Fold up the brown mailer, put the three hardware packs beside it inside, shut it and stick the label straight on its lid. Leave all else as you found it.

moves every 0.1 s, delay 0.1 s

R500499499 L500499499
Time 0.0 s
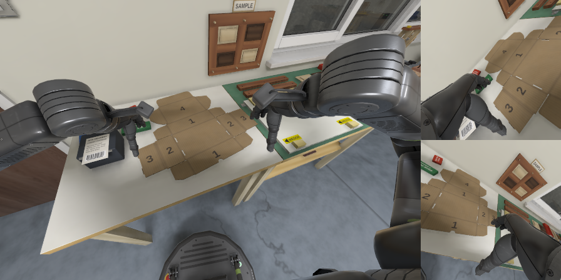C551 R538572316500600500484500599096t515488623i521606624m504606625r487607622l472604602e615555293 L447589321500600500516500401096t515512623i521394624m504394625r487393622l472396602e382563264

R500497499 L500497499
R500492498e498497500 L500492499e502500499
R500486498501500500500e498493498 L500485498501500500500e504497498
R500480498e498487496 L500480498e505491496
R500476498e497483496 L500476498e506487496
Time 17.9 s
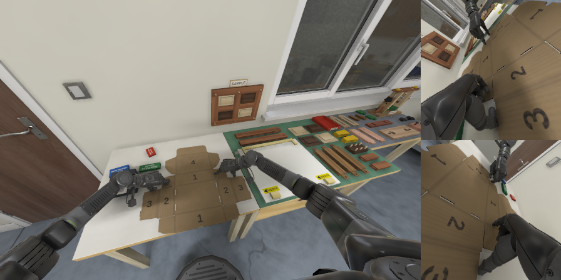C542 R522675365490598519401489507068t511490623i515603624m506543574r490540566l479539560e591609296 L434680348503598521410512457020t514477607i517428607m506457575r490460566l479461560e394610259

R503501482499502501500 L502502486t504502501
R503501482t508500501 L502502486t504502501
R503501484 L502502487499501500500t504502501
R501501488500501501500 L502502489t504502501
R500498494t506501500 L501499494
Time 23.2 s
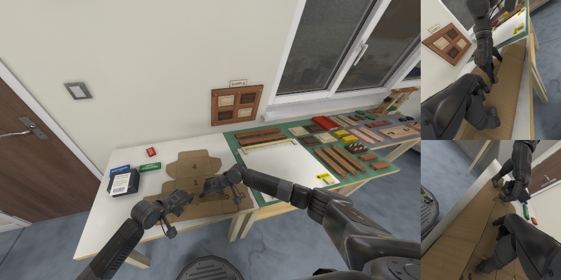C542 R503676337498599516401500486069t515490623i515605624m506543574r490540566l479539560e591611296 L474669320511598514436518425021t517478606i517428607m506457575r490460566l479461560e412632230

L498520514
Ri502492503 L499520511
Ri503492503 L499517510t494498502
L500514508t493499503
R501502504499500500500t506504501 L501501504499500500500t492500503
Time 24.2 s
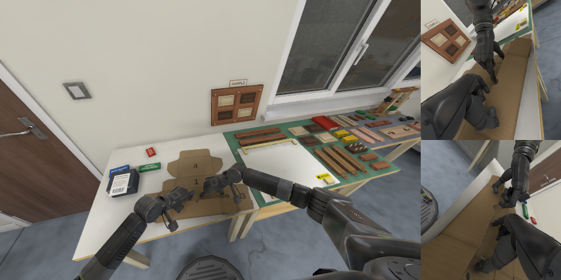C542 R503676338498599517401500487067t518491623i516603625m506543574r490540566l479539560e590611295 L473672323511599512437516424020t514477606i517428607m506457575r490460566l479461560e413632233

Rt502503501
Rt501504501i501495501 Lt498502502
Lt499503502
Rt501504501i501496501
Ri501495501 Lt500504502
Rt501503500i501494501
Ri501493502
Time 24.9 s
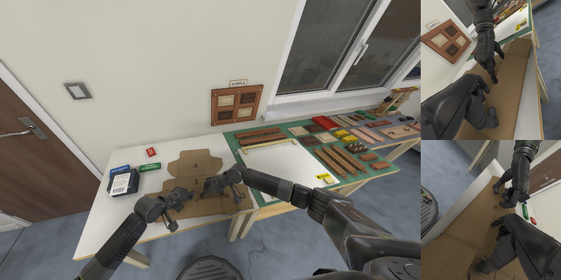C542 R503676338498599517401500487066t517491623i516602625m506543574r490540566l479539560e591611295 L473672323511599513437517424020t514477606i517428607m506457575r490460566l479461560e413632233

Ri501492502 Lt500504503
R501504500500500500500t501504501i501490503
Ri501489502 Lt501504503
Ri501489502
Ri501489502 Lt501504503
Rt501504501
Lt500504502
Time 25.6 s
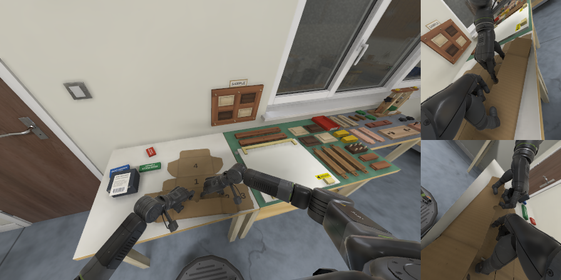C542 R503676338497599517401499486065t517491623i516599625m506543574r490540566l479539560e591611295 L473672323511599513437517424021t517478607i517428607m506457575r490460566l479461560e413632233

Rt501503500
hold
Lt499504502
Rt501503501
hold
Lt499503502
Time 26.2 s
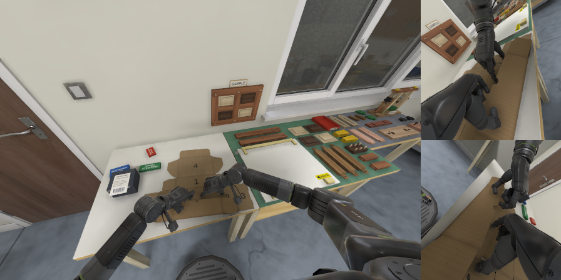C542 R503676338497599517401499486064t517492623i516598626m506543574r490540566l479539560e591611295 L473672323511599513437517424022t517480607i517428607m506457575r490460566l479461560e413632233

hold
Rt501502500
Ri500491502 Lt498502502
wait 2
Lt498501502
Ri501492501
Rt502502500
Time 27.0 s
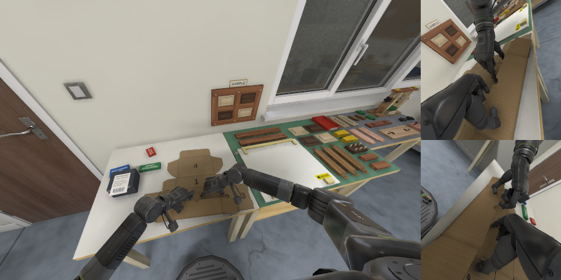C542 R503676338497599517401499486063t517492623i515597626m506543574r490540566l479539560e591611295 L473672323511599512437517424022t517479607i517428607m506457575r490460566l479461560e413632233

Ri501493501
Lt498501501
Ri501492502
hold
Ri501491502
hold
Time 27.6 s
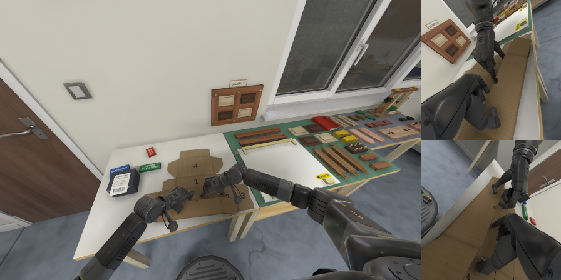C542 R503676338497598517401499486063t517492623i515597626m506543574r490540566l479539560e591611295 L473672323511599512437517424022t517479606i517428607m506457575r490460566l479461560e413632233

Ri501492501
hold
hold
Lt498500501
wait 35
Ri502492502
hold
hold
hold
hold
Ri501492501
hold
hold
hold
hold
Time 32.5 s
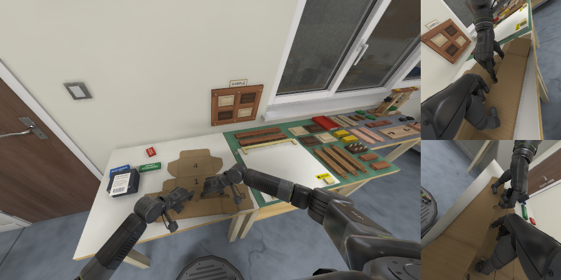C542 R503676338497598517401499486063t517492623i516597626m506543574r490540566l479539560e591611295 L473672323511599512437517424021t517478606i517428607m506457575r490460566l479461560e413632233

hold
hold
Ri500492502
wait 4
Ri501493501
Ri501494501
hold
Ri501494501
hold
hold
Lt499500501
hold
hold
hold
Ri501493501
hold
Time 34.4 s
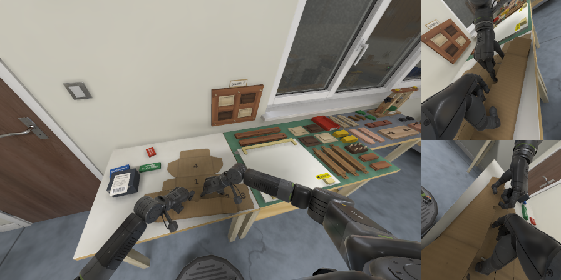C542 R503676338497598517401499486063t517492623i515597626m506543574r490540566l479539560e591611295 L473672323511599512437517424021t517478606i517428607m506457575r490460566l479461560e413632233

hold
Ri501492502 Lt498501502
hold
hold
hold
hold
hold
hold
Ri501493501
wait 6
Ri501492502
Lt498501502
hold
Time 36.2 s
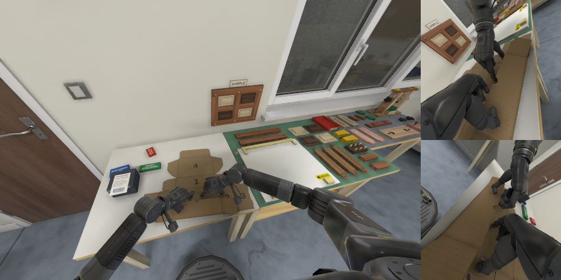C542 R503676338497598517401499486063t517492623i515597626m506543574r490540566l479539560e591611295 L473672323511599512437517424021t517478606i517428607m506457575r490460566l479461560e413632233

hold
hold
Ri501494501
hold
Ri501495501
hold
hold
Ri502495501
hold
Ri501496501
Ri501496501
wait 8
Ri501497500
hold
hold
Ri500496501
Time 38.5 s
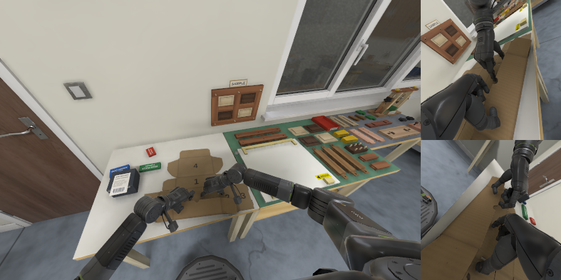C542 R503676338497598517401499486063t517493623i516598625m506543574r490540566l479539560e591611295 L473672323511599512437517424021t517478606i517428607m506457575r490460566l479461560e413632233

Ri500495501
Ri500494502
Ri501493502
Ri501492502
hold
Ri501493501
hold
Ri501494501
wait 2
Ri501493501
hold
Lt499501502
Ri501492502
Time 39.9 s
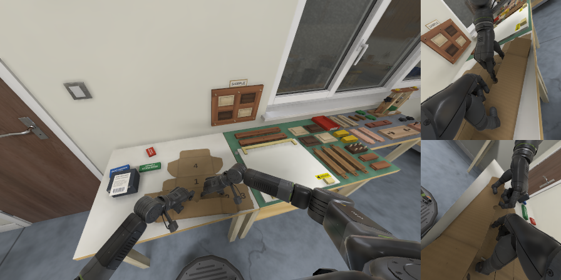C542 R503676338497598517401499486063t517492623i515597626m506543574r490540566l479539560e591611295 L473672323511599512437517424021t517478606i517428607m506457575r490460566l479461560e413632233

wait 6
Ri501493501
hold
Ri501494501 Lt499501501
hold
hold
hold
Ri501493501
hold
Ri502493502
Ri502492502
hold
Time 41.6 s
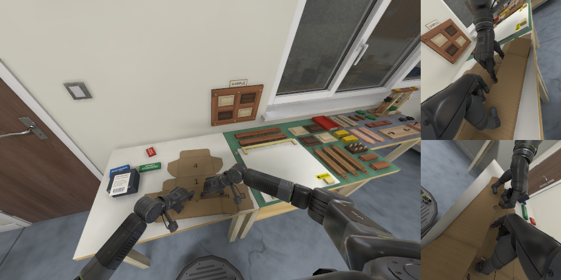C542 R503676338497598517401499486063t517492623i515597626m506543574r490540566l479539560e591611295 L473672323511599512437517424021t517479606i517428607m506457575r490460566l479461560e413632233

hold
Ri501493501
hold
Ri501494501
hold
Lt499500501
Ri501493501
hold
hold
Lt498500502
Ri500492502
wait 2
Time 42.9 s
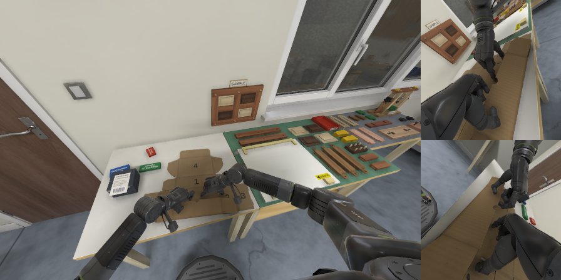C542 R503676338497598517401499486062t517492623i515597626m506543574r490540566l479539560e591611295 L473672323511599512437517424021t517478606i517428607m506457575r490460566l479461560e413632233

hold
Ri501493501 L499504502
Ri501494501 Lt499501501
Ri501495501
hold
hold
Ri501495501 Lt498501502
hold
Ri501496501
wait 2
Ri502497500
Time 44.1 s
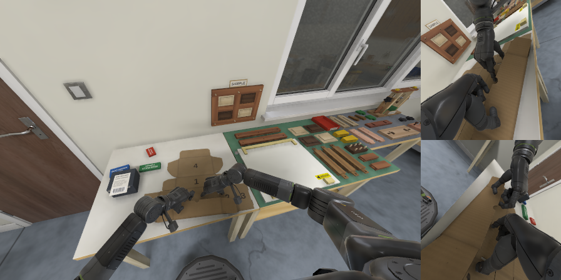C542 R503676338497598517401499486062t517493623i515597626m506543574r490540566l479539560e591611295 L473672323511599512437517424021t517478606i517428607m506457575r490460566l479461560e413632233

hold
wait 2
Ri501495501
Ri501494502
hold
Ri501493502
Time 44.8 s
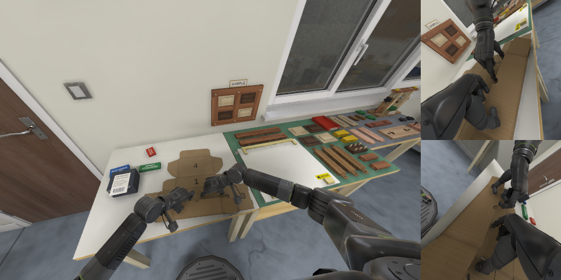C542 R503676338497598517401499487062t517493623i516598626m506543574r490540566l479539560e591611295 L473672323511599512437517424021t517478606i517428607m506457575r490460566l479461560e413632233

Ri501493501
hold
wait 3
Ri501492502
hold
hold
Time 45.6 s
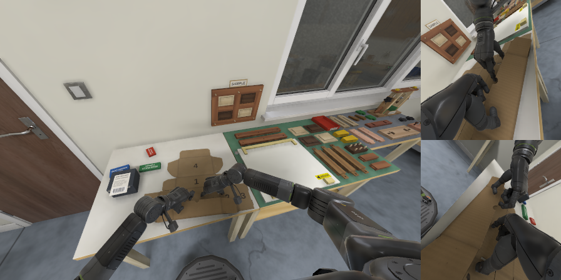C542 R503676338497598517401499486062t517493623i515597626m506543574r490540566l479539560e591611295 L473672323511599512437517424021t517478606i517428607m506457575r490460566l479461560e413632233

hold
Ri501493501
hold
Ri501494501
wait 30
Ri500493501
hold
hold
hold
hold
hold
Ri501493502
Ri501492502
hold
Ri502493501
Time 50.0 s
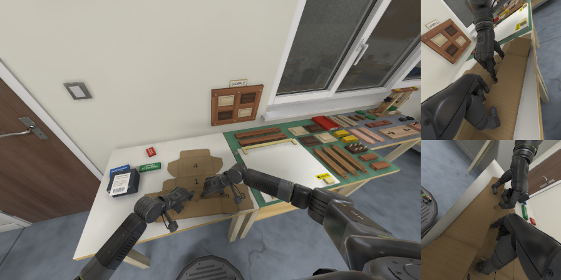C542 R503676338497598517401499486062t517493623i515596626m506543574r490540566l479539560e591611295 L473672323511599512437517424021t517478606i517428607m506457575r490460566l479461560e413632233

Ri502494501
Ri501495501
R502505500i501495501
hold
Ri501495501
Ri501496501
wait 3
Ri501497500
hold
hold
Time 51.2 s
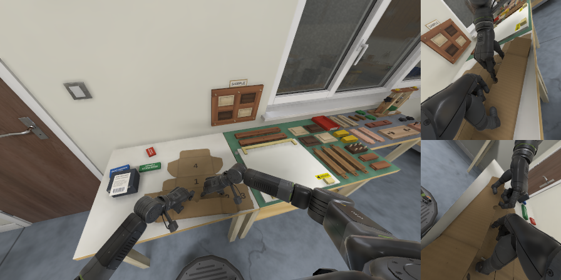C542 R503676338497598517401499486062t517493623i515597626m506543574r490540566l479539560e591611295 L473672323511599512437517424021t517478606i517428607m506457575r490460566l479461560e413632233

hold
Ri501496501
Ri501495501
Ri501494502
Ri501493502
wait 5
Ri501495501
hold
hold
hold
Ri501496501
hold
hold
hold
Ri501497500
hold
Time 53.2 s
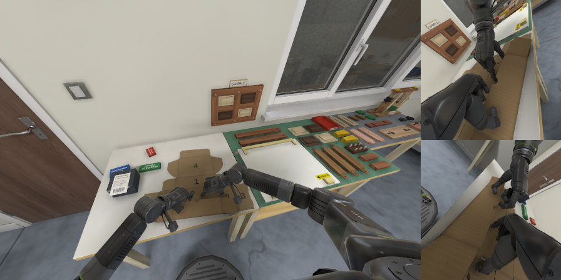C542 R503676338497598517401499486062t517493623i515597626m506543574r490540566l479539560e591611295 L473672323511599512437517424021t517478606i517428607m506457575r490460566l479461560e413632233

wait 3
Ri501495501
Lt499501502
Ri501494502
Ri501493502
Ri501492502
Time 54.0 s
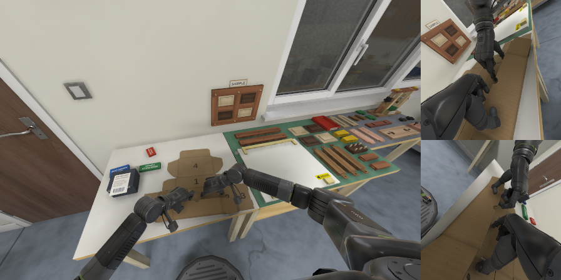C542 R503676338497598517401499486062t517493623i515597626m506543574r490540566l479539560e591611295 L473672323511599512437517424021t517478606i517428607m506457575r490460566l479461560e413632233

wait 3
Ri501494501
hold
Ri502495501
R501508499
R500513498 Lt498500502
R500514498 L500498497501502500500
R501515498 L500488491501504500500
L501484485501504499500
L501486480502502498500
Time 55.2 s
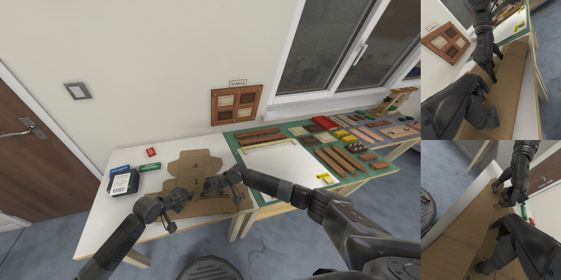C542 R502676338496598518401498487063t517491623i515595626m506543574r490540566l479539560e590612295 L473670322511598513435517426021t516478608i517428607m506457575r490460566l479461560e411631233

Ri502497501 L502492475504501496500t500500499
L502496473507501493500
Ri501498501 L496501475507500493500t501499499
Ri501499500 L487505481505500495500
L486505489503500497500
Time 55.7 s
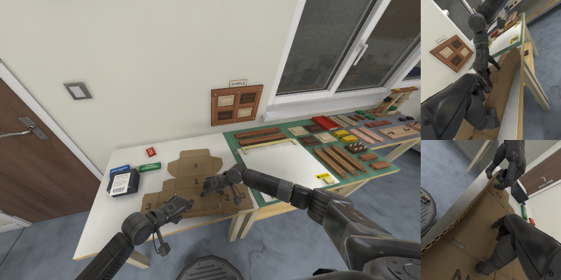C542 R502676338496598517401498487063t517491623i515595627m506543574r490540566l479539560e590612295 L474666309519596521435529430021t516478607i517428607m506457575r490460566l479461560e405628219

Ri502502499 L491503497
Ri502504499
Ri502507498
Ri502509498
Ri502510497
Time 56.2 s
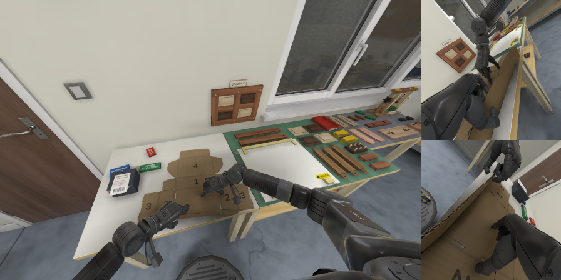C542 R502676338496598517401499487062t517491623i515594627m506543574r490540566l479539560e590612296 L471666306522594525436533431021t516478607i517428608m506456574r490460566l479461560e401625215

Ri502511497
Ri502511497
Ri502512496
Ri502513496 Lm501500500
Ri502513495
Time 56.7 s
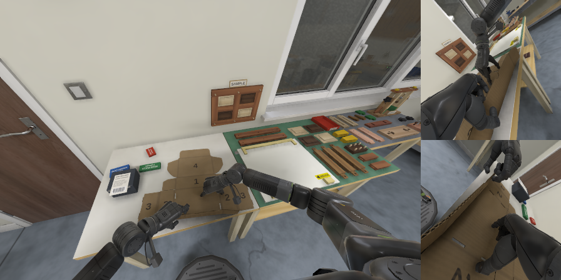C542 R502676338498598518401500487064t517492623i515599626m506543574r490540566l479539560e590611296 L471666306522594525436533431021t516478607i517428608m506456574r490460566l479461560e401625215

Ri502513495
Lm500501501
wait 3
Lm499500501
hold
Ri501508497
hold
hold
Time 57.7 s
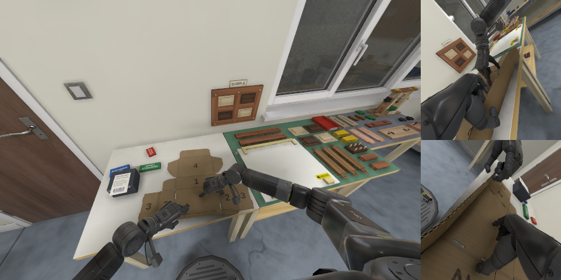C542 R502676338499598518401501487067t517492623i516604624m506543574r490540566l479539560e590611296 L471666306522594525436533431020t516478607i517428608m506457574r490460566l479461560e401625215

Ri501507497
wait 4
Ri500507498 Lm501500501
hold
hold
hold
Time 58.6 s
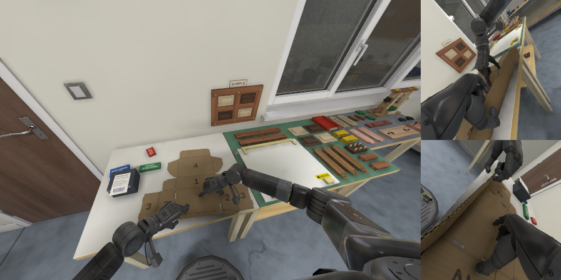C542 R502676338499598518401501487068t516491623i515605624m506543574r490540566l479539560e590611296 L471666306522594525436533431020t516478607i517428608m507457574r490460566l479461560e401625215

Ri501502500
Ri501501500
Ri501500500 Lm499500501
Ri501500500
Ri501499500
hold
Ri501498501
Ri501495502
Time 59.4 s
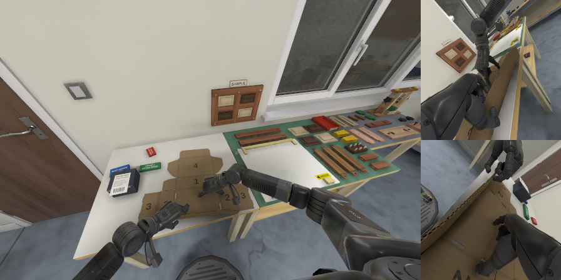C542 R502676338499598518401501487070t516490622i515606623m506543574r490540566l479539560e590612296 L471666306522594525436533431020t516478607i517428608m506457574r490460566l479461560e401625215

Rt502504501i501493502
Ri501491503
Ri502490503
Ri502488503
Ri502487503
Ri502486504
Ri502485504 Lm501500501
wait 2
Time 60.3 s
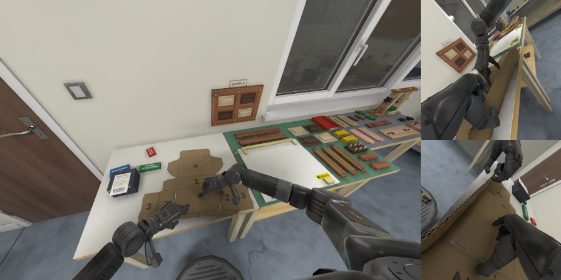C542 R502676338497598517401500487070t516488622i515603624m506543574r490540566l479539560e590612296 L471666306522594525436533431020t516478607i517428608m507457574r490460566l479461560e401625215

hold
hold
hold
Rt501506501
Lm499500501
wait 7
Ri503486503
hold
hold
Rt500506501 Lm500500501
hold
Lm501500500
Ri502486503
hold
hold
hold
Lm499501501
hold
Rt500506501
Rt499506501
hold
hold
hold
hold
L480505497500502499500
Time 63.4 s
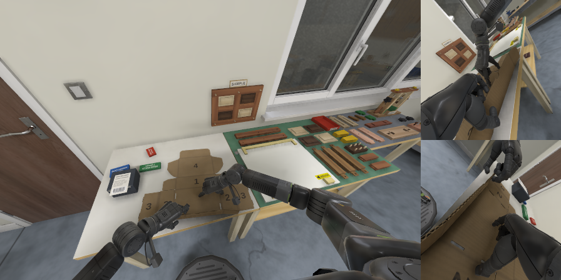C542 R502676338497598517401499487070t516488622i515603624m506543574r490540566l479539560e590612296 L471666306522594525436533431020t516478607i517428608m506457574r490460566l479461560e401625215

L461508493500503499500
Rt499506501 L453508495500503499500m500500501
L462504500
Ri502487503 L473499512500501500500e479478513
L485496523500501500500m500500499e492492518
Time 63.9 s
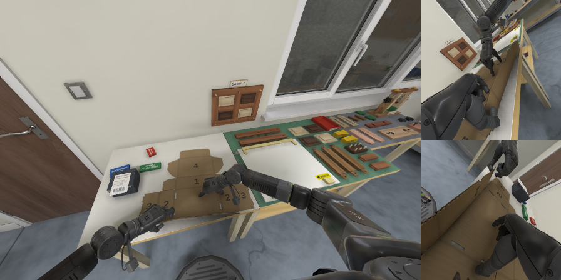C542 R502676338497598517401499487070t516488622i515602625m506543574r490540566l479539560e591612296 L454668304524594524434534433020t516478607i517428608m506457575r490460566l479461560e385610216

L495495530500503500500e499501525
L501496532500506500500t500501499e503505529
L511498530499510500500
L521499527500514500500
Rt498506501 L528499520500515500500
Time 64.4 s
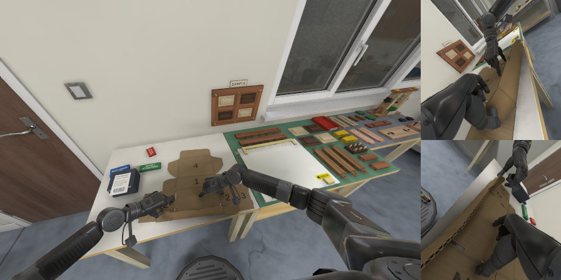C542 R502676338496598517401499487068t515489622i515602625m506543574r490540566l479539560e590612296 L453667317527594521427534441023t518480607i517428608m506457574r490460566l479461560e385611229

Rt499505501i503488503 L534501515501515500500t498497499
L538503510500515500500t497495499
L539505507498515499500t496493498
Ri507496502 L538508501495516500500t495491498
Rt502502501i507498501 L536509495492516501500t494489497
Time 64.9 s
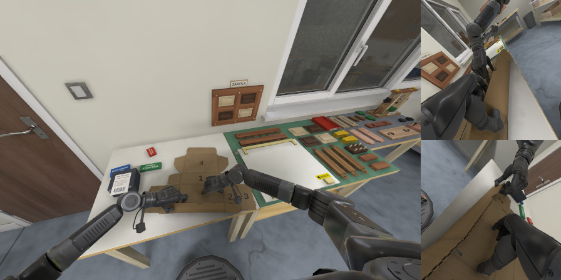C542 R503676339494598519401496488060t512492623i511591627m506543574r490540566l479539560e592612295 L467668321530595511414532461027t521485608i517428608m506457574r490460566l479461560e392616243

Rt504502501i508502500 L535510486490516501500t494487497
Rt504502501i508507499 L535512480490516501500t495485496
Rt504502501i509515498 L529511482492512500500t497492499i500503499
Rt503502500i508520496 L523511486495507499500t499488498i502511497m500500498r500500498l500500498
Ri508524495 Lt498480496i503514496m500500497r500500497
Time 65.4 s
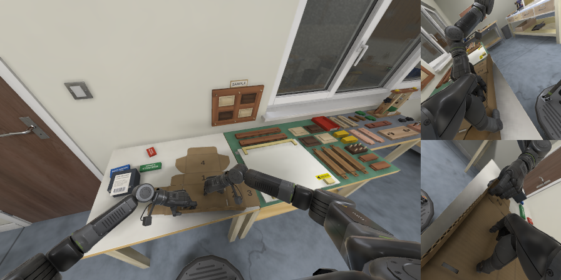C542 R503676339494598518401496488055t515492623i515582629m506543574r490540566l479539560e593612295 L476671314526596493406524477026t520485607i517431605m506457574r490460566l479461560e398617253

Ri508527494 Lt497477494i502512496m500500497l501500497
Ri507526492 L507503501501501499500t496481496i501507499m500500497r500500497
Rt504500500i506522492 L502500506502498499500t495483495i500506501m500500497r500500497l501499497
Ri503515493 L495495515506492498500t495488496i500503502m500500497
Rt506500501 L488491522508488497500t495490497i500502503m500500497r500500497l500500498
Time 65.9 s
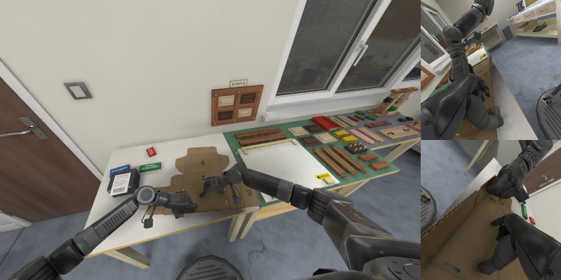C542 R503676339497598518401500487064t513494623i520603625m506543574r490540566l479539560e591611295 L477672314528596494407526475015t523479608i519440603m506457569r490460562l479460555e399618252

Ri502514494 L479489520509485498500t494495498i500499502m500500497l500500498
Rt506500500i503514494 L471487516509484499500t494498498i499493501m500500497r500499497l500500498
Ri502511495 L465487509507483500500t495500498m500499498l500499499
Ri500504498 L464487503504484500500t496502499i499494499m500499500r500498500
Ri499501500 L470483497502486500500t497502500i499497500m500500509r500500507l500501506
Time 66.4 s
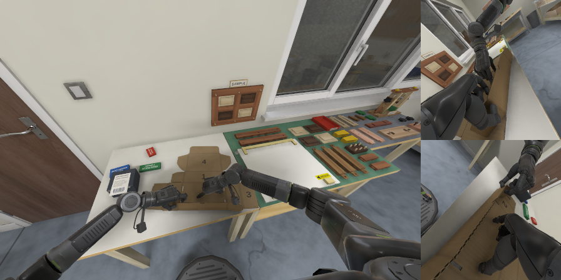C542 R502677338500598518401502487070t511493622i520614621m506543574r490540566l479539560e590612296 L464666322530594516418534454015t518474606i517433607m506456565r490459558l479460553e392616242

Ri500498501 L478479493500490500500t499503501i499496501
Rt507502501i500496502 L484481494
Ri499494502 L484488500499500502500
Ri499492503 L479505515497506505500t500501500r500500501l500500501
Ri498491503 L473519531496512507500
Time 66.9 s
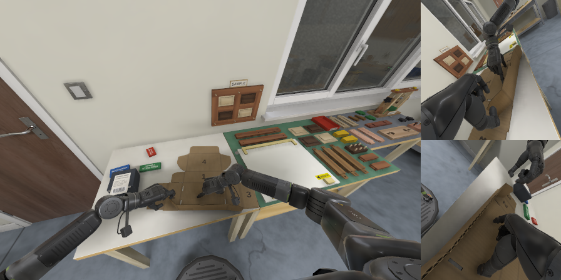C542 R502677338499598518401502486073t512490622i518613621m506543574r490540566l479539560e590612296 L453659320527594519422533446020t516477607i517428608m506457574r490459565l479461559e383609234

Ri498489504 L475525540496516507500
Ri498488504 L479526541496518507500
Ri498487504 L487523540496518508500
Ri498486504 L492521540497518509500
Rt508505502i499484505 L497518539498517509500
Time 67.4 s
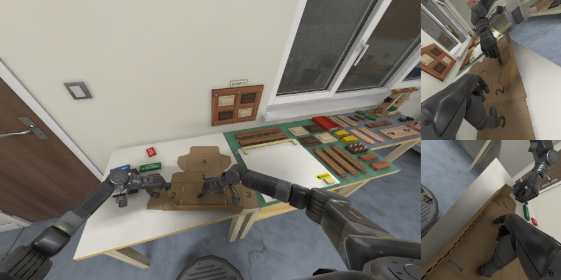C542 R502677337499598518401501486073t512489622i516610622m506543574r490540566l479539560e590612295 L441671339518598506407519470020t517478606i517428608m506457574r490459566l478461559e393612256

Ri499483505 L498515535499516508500
Ri499481505 L499509523499511505500
Ri499480505
hold
hold
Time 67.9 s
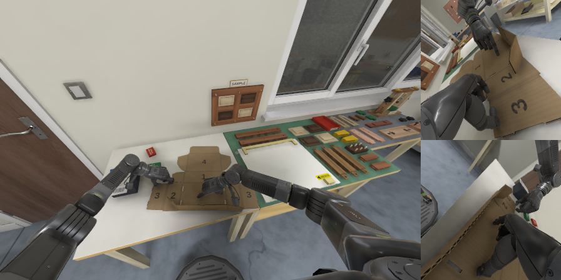C542 R501677337498598517401500485073t512487622i515608623m506543574r490540566l479539560e590612295 L440676350511599501401511488020t516478606i517428608m506457574r490459566l478461559e408607278

hold
hold
L501500501
Rt508507502 L501500500
hold
hold
hold
hold
hold
hold
hold
Ri501483504
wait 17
Ri501483504
hold
hold
hold
hold
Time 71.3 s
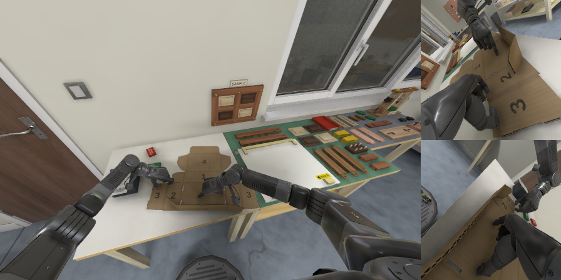C542 R502677337497598518401500486071t513488622i515606624m506543574r490540566l479539560e590612295 L440676350511599501401511488020t516478606i517428608m506457574r490459566l478461559e408608278

hold
hold
hold
hold
hold
hold
hold
hold
hold
hold
hold
hold
hold
hold
hold
Ri500483504
hold
hold
hold
Rt507507502
hold
hold
hold
hold
hold
hold
Rt507506501
hold
hold
Ri501483504
hold
hold
Rt506506502
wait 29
Rt507506502
hold
hold
hold
Rt507506501
hold
hold
Rt506506502
Rt506507502
hold
hold
